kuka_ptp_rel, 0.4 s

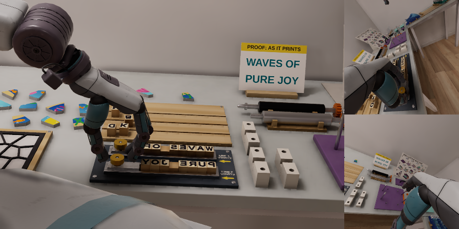R joints 129 63 -62 101 -105 89 -146, 774 -386 313, 0 0 -100, 100 0 0, 119, tips 21 -14 152, 30 130 154, 6 130 155. L joints 147 50 -116 121 81 -40 26, 676 77 56, 0 0 -100, -65 76 0, 33, tips 21 -31 153, 33 -85 154, 9 -85 155. Torso joints 281. Camera 26 -273 502, 84 32 -45, 37 -93 5

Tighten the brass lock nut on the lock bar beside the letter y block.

L: PTP_REL {A1 -0.36, A2 0.34, A3 0.11, A4 -0.67, A5 0.09, A6 0.41, A7 -1.04}
L: GRIP(33.0)
